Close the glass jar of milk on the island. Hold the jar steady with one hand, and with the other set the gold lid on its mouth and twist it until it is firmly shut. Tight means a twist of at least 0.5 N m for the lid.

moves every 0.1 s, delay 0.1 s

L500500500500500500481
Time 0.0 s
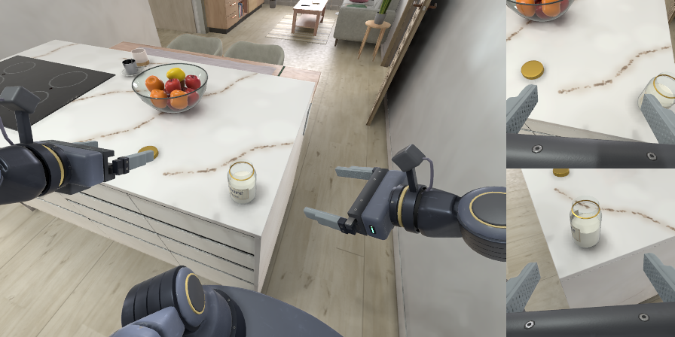C548 R533585319439553559565491575110e582537209 L435571333518556581598501478110e459550216

R498501502500500501500 L498503504498501501500
R496504504501499502500 L495507511495502502500
R492507507502498503500 L489513522491503503500
R488510510502498505500 L484520532488503504500
R485514513502498506500 L481525539486503505500
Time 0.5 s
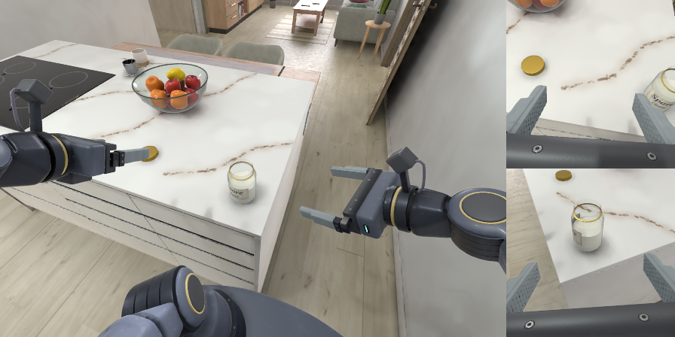C548 R531587321437550559564492576110e582537212 L432574339518564575597502475091e456545223

R483518516502498506500 L480527542486504506500
R481520518503498505500 L480527542487504505500
R480521518503498505500 L480529541487504505500
R480521518503498505500 L480530541486504505500
R481520518503498506500 L481530539487504506500
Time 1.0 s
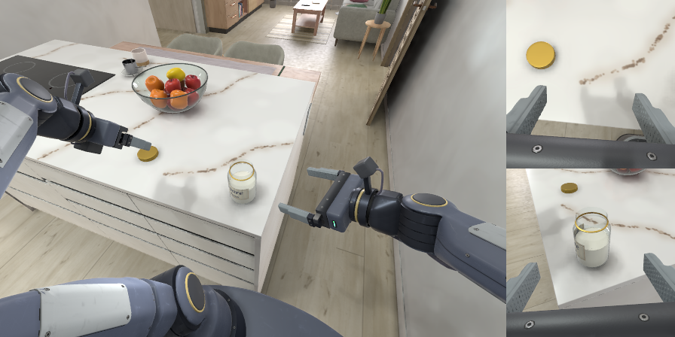C548 R522597329430541558562495578110e580532229 L422589360516582555594504467091e443531253

R481520517503498506500 L480531538487504506500
R482519517502498505500 L481531536487504505500
R482518515503498505500 L481533536487504505500
R483517514503497506500 L482536535487504506500
R486514512503498506500 L484536531487504506500
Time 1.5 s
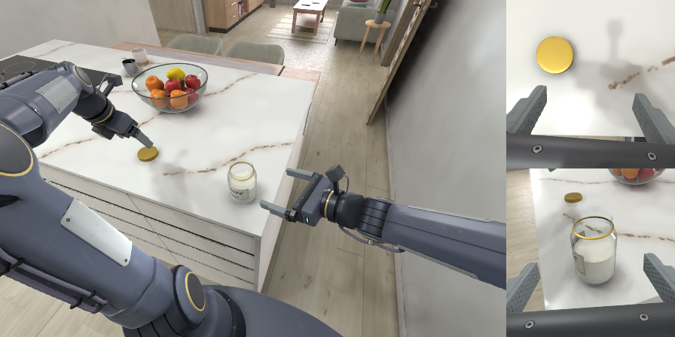C548 R512608338424531557559497580110e574531253 L412606380511594532591503459091e432533286

R488512510503498506500 L485535528486504505500
R489509508503498505500 L487532522486504505500
R491507506502497505500 L490528515487504506500
R494505504502498505500 L493520509489504505500
R496504502502498505500 L496514505491503504500
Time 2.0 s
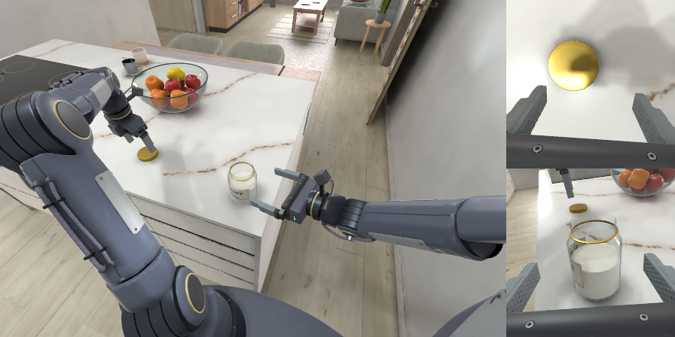C548 R506614343419521555556499583110e571535270 L405624393503600507587501451091e426545313

R497502501 L498508502494502503500
hold
L500499499
hold
hold
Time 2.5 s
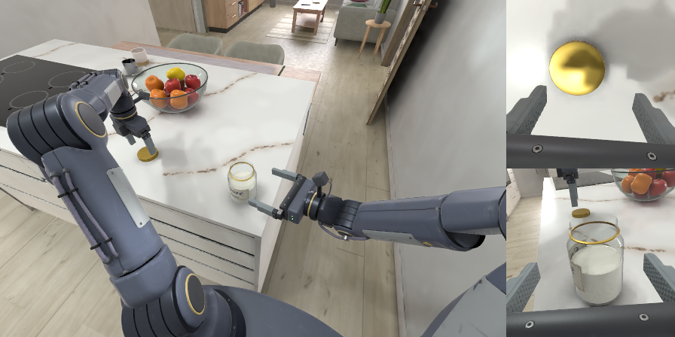C548 R504614344418518554555500584110e570537274 L404627394500600500586500449091e426550320

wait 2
R501499498 L501498498
hold
R501499498
R501499498
hold
R500501499 L500500499
R496506502 L499505503
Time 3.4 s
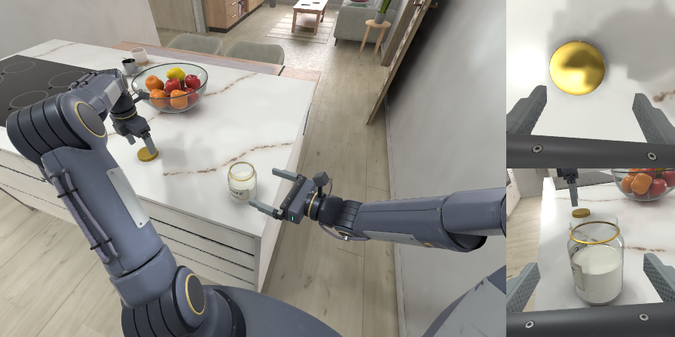C548 R505614344418518554555500584110e570537274 L404627394500600500586500449091e426550320

R491513507 L498511507
R484520513 L497517510
R479523516e480518533 L496519510
R477520516 L497517507
R477515515 L498514504500500500500
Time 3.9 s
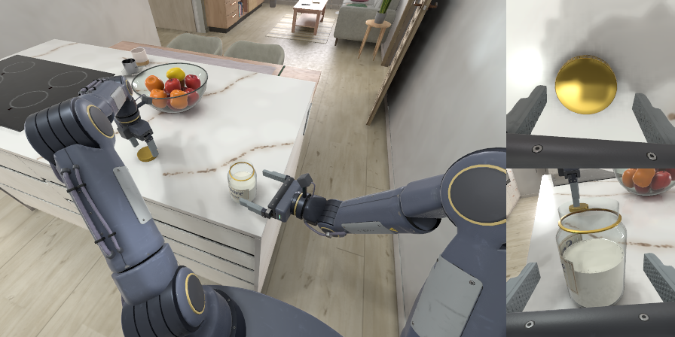C548 R497623350418518554555500584110e565543285 L403634398500600500586500449091e425554325

R480509513 L500510501
R483505511 L500507500
R488501508 L501504499
R491500505
hold
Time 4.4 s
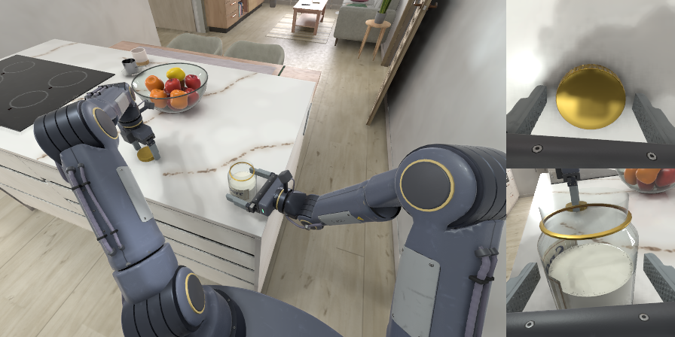C548 R488627357418518554555500584110e558548293 L402639399500600500586500449091e425557328

hold
R501499499500500500460 L501498499500500500466
R501499499500500500460
R500499499500500500460
R500499498500500500460
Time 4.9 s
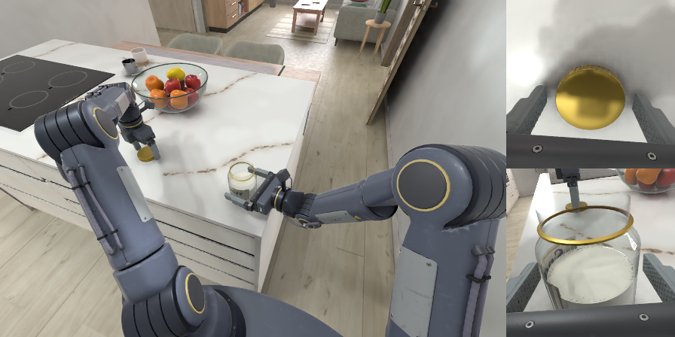C548 R487627357418518554555500584101e557548293 L403639400500600500586500449091e425557328

R500499498501500500472 L500499498
hold
R501500499
hold
hold
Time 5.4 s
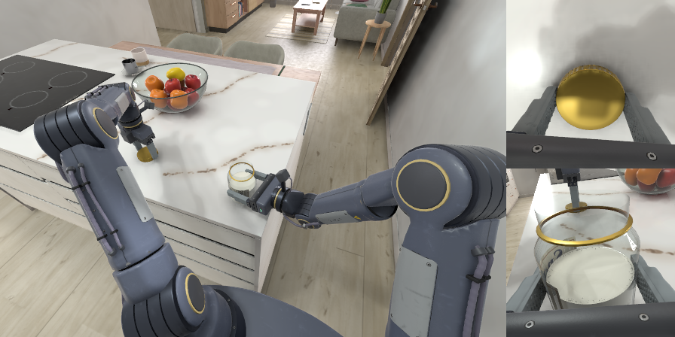C548 R487627357418518554555500584082e557548293 L402639399500600500586500449069e425557328

hold
hold
L504491498500501500500
L508482496500502500500
L516470491500503500500
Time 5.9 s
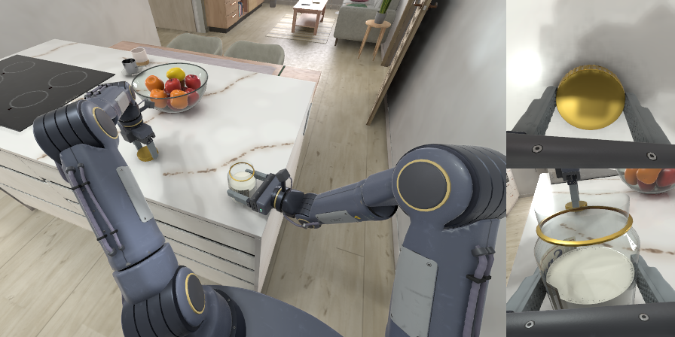C548 R487627357418518554555500584082e557548293 L403637399500600500586500448069e425557327

L523463487500503500500
L531460484500504500500
L535463481500504500500
R501500499500500500500 L539466479500504500500
L541470478500503500500
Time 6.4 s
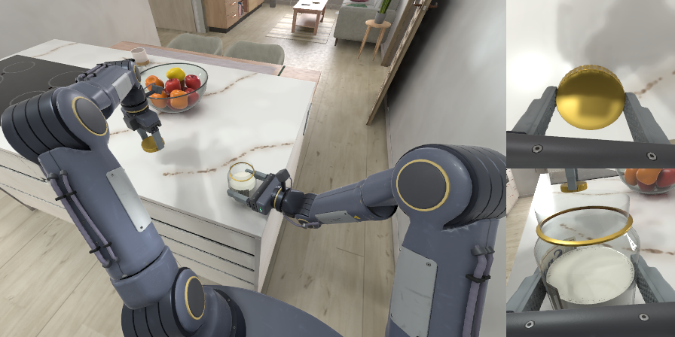C548 R487627357418518554555500584082e557549293 L417619392500600500582500443069e430546317

L544473477500503500500
L546477476499504500500
L546480476499504500500
L547482476500504499500
L547485475500504499500
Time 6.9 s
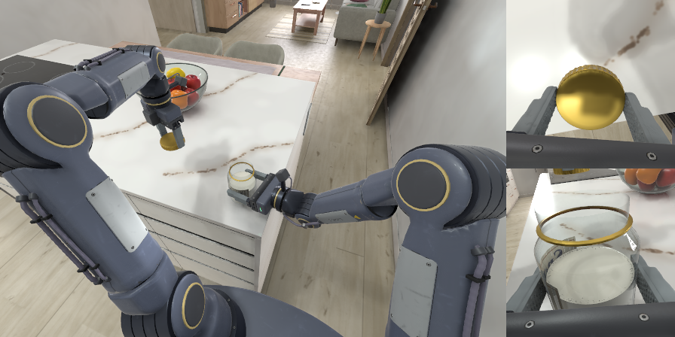C548 R487627357418518554555500584082e557549293 L440607380499600500578500438069e435537304

L548487475500504500500
L548490475500503500500
L550492475500504500500
L549495474499504500500
L550497474499504499500
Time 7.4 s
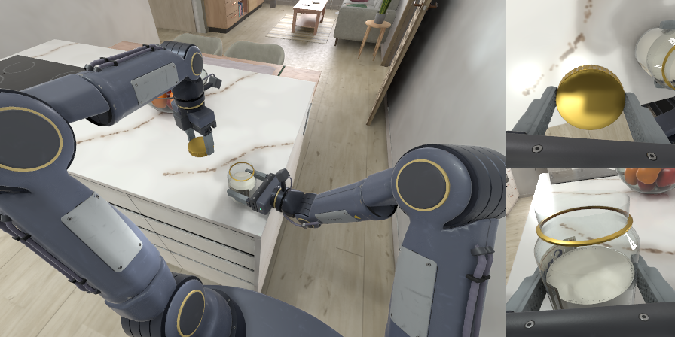C548 R487627357418518554555500584082e557549293 L465602368499600501574501432069e436533296

L547500476500503499500
L543503477500503500500
L536504481500504500500
L530505484500504499500e510498502
L521504489500503499500e511497499
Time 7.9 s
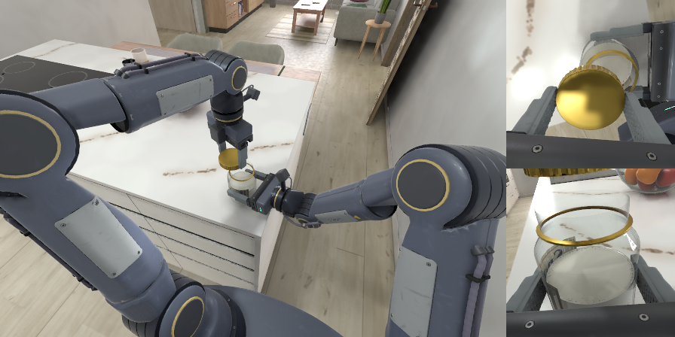C548 R487627357418518554555500584082e557549293 L486603357500600500569500428069e438533296

L514503492500503500500e510498499
L507502496e505499500
hold
L500499499
hold
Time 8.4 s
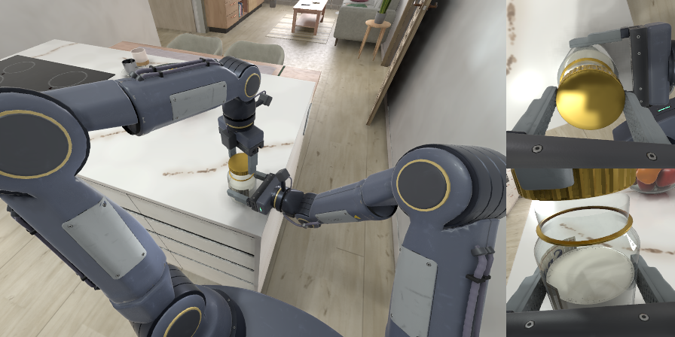C548 R487627357418518554555500584082e557548293 L492604354500600500567500426069e442532295

L500500498
L500504498
L500507498
L500510499
L500510499
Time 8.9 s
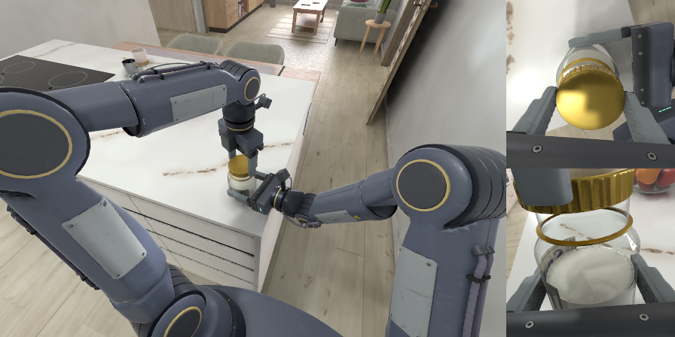C548 R487627357418518554555500584082e557548293 L491606354500600500567500426069e442532296

L500510499
L500512498
L500513498
hold
hold
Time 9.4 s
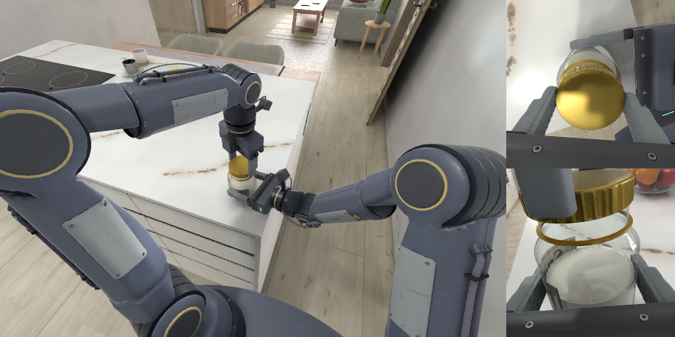C548 R487627358418518554555500584082e557549294 L492607355499600502567502426069e442532296

L499505499
L499499499
L499497500
L499496500
L499500500
L499504499
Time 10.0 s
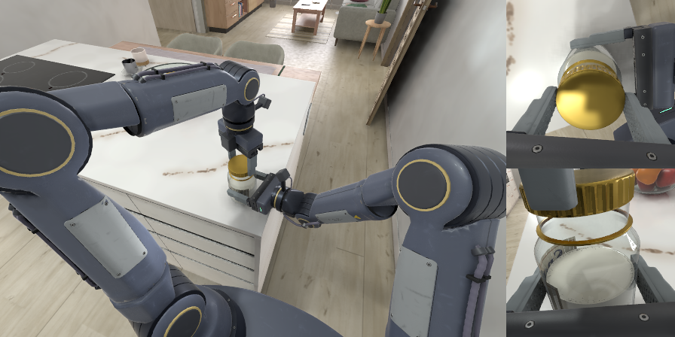C548 R487627357418518554555500584082e557549293 L491606355500600500567500426069e442532296

L500507498
L500509498
L500508498
hold
hold
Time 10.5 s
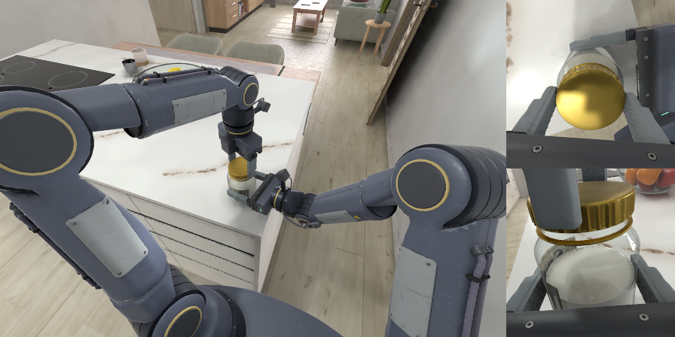C548 R487627357417518554554500584082e557549294 L491609355500600500567500426069e442532296

L500502498500513500500
L500502498500528500500
L500502499500544500500
L499502499500553500500
L499502499500557500500
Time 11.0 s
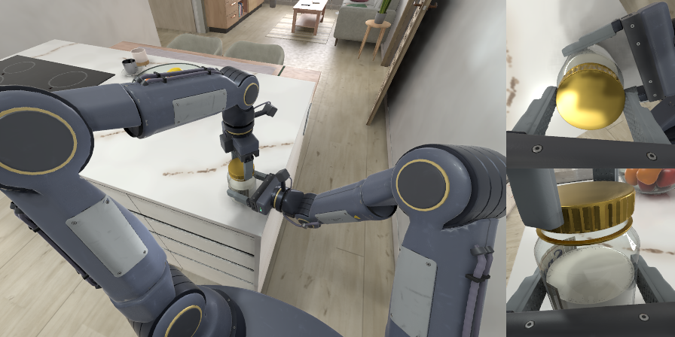C548 R487627357418518554555500584082e557549294 L491609355500600500537500407069e442532297

L499502499500557500500
L499502499500558500500
L499502499500559500500
L499502499500558499500
L500502500500558499500
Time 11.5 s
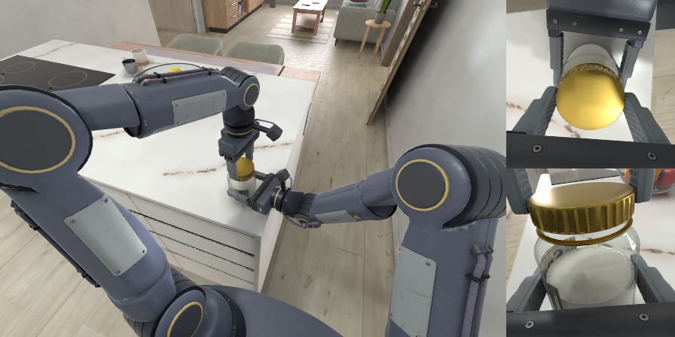C548 R487627357417518554555500584082e557549294 L491609355500600500440500420069e441533298

L500502500500559500500
L500502500501559500500
L500502499500558499500
L500502499500559499500
L500502499500559499500
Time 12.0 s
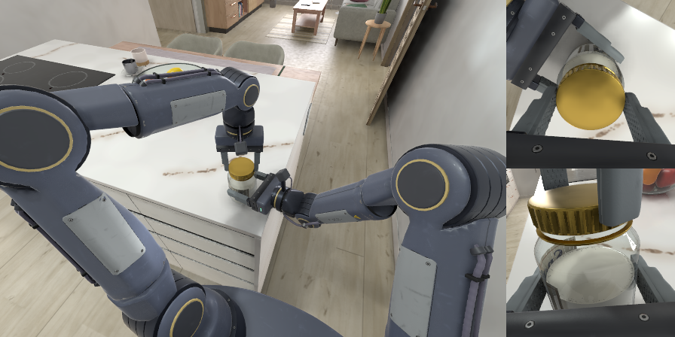C548 R487627358418517554555500584082e557549294 L491609355500600500401500511069e440533298

L500502499500559499500
L500502499500559499500
L501502499500559499500
L501502499500559499500
L501502499499559499500
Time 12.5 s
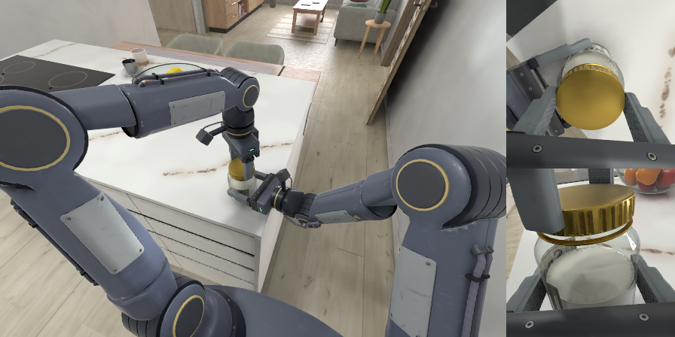C548 R487627357418517554555500584082e557549294 L491610355499600500459499591069e439533299

L501502498499559499500
L501502498499557499500
L501502498499552500500
L501502498499542500500
L501502498499531500500
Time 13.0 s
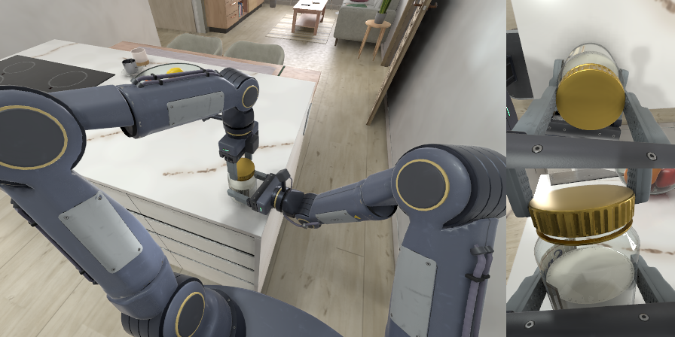C548 R487627357418517554555500584082e557549294 L491610355500600501555499583069e438534300

L500502498499522500500
L500502498499512500500
hold
hold
R499500498500497500527 L500502498499505500525
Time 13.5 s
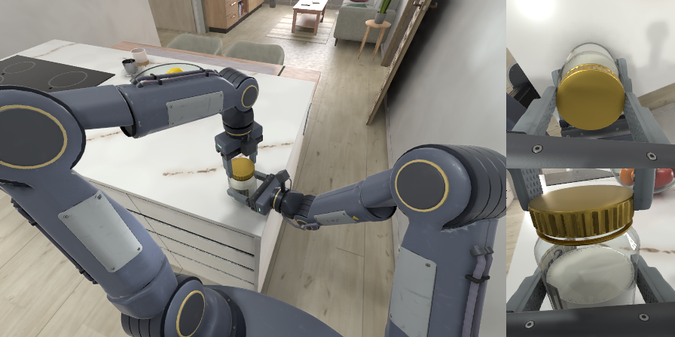C548 R487627358419517556557500582082e556548293 L491610355500600500577499563069e438534300

hold
hold
L500502498500503501500
hold
hold
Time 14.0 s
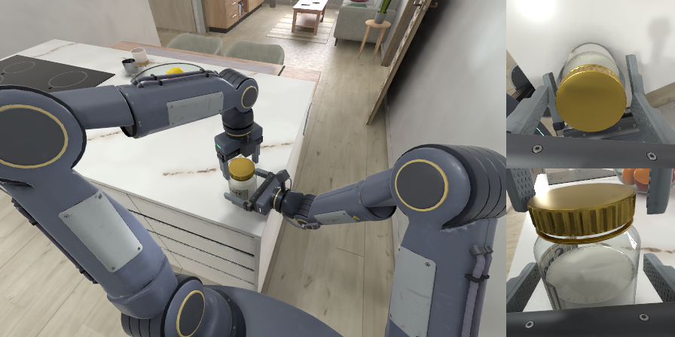C548 R487627357418518555556500583109e557549293 L491611355500600500579500561093e438534300

R502498498 L500497498
R508497494 L500490498
R517496488 L499481497
R528492481 L493470494504500498500
R536488475 L486461491509500496500
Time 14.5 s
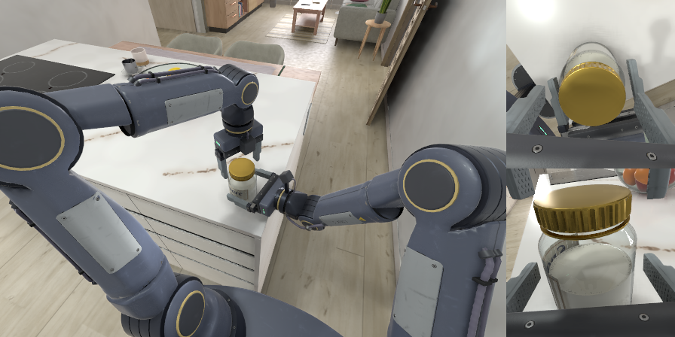C548 R490627355418518554555500583109e559547292 L491607355500600500580500560094e437534299

R539482473e524482471 L478462486514500495500
R537480474e522482467 L474470483517500494500
R530480479e518485468 L474480485518500493500
R523481484 L477487488518500493500
R516485490 L483492491515500494500
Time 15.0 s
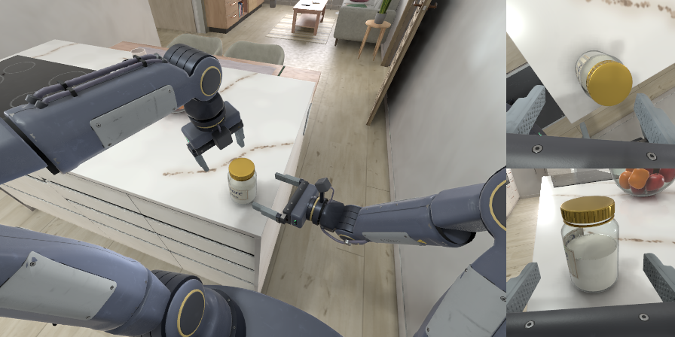C548 R508618343418517554555500583109e571539277 L480591349510597524579478557094e429532270

R511489493 L488495493512500496500
R505494496 L494497497507500498500
hold
hold
hold
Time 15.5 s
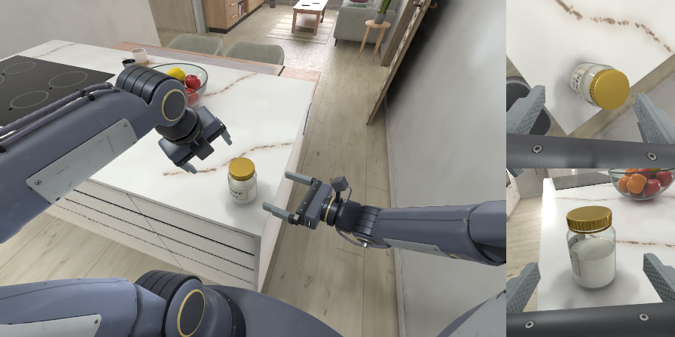C548 R513613340418518554555500583109e574536270 L474588347516590541577463552094e426536254

R500499499
L500499498
hold
hold
hold
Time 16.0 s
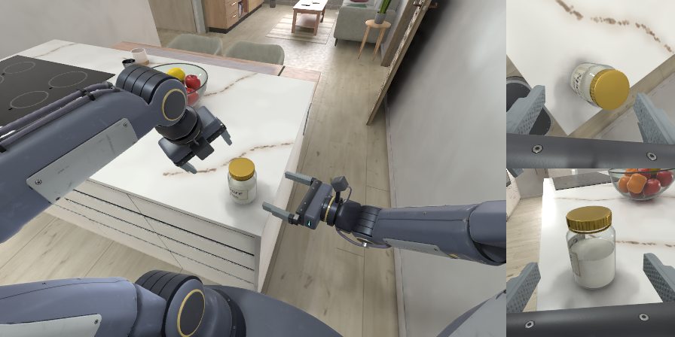C548 R513613340418517554555500583109e574536270 L474588346516590541577463552094e426536254

hold
hold
hold
hold
hold
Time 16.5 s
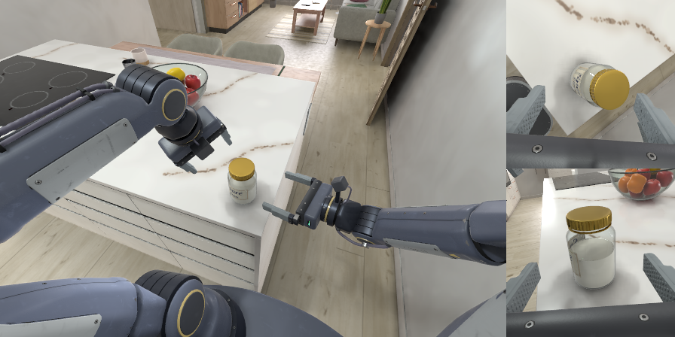C548 R513613340418517554555500583109e574536270 L474588346516590541577463552094e426536254

done
